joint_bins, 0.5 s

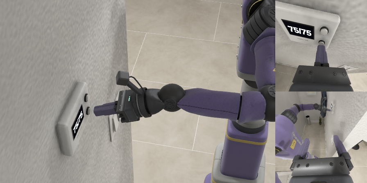R joints 64 45 -7 106 -52 89 -25, 280 -110 1641, -1 96 -27, 99 4 11, 68. L joints 117 104 -116 101 -115 20 20, 386 458 1466, 94 14 -31, 15 -99 0, 0. Torso joints 763. Camera 109 1157 2256, 18 -69 -70, -97 -23 -2

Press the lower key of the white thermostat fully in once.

128 128 128 128 128 128 128 255 128 123 126 124 126 126 132 1 128
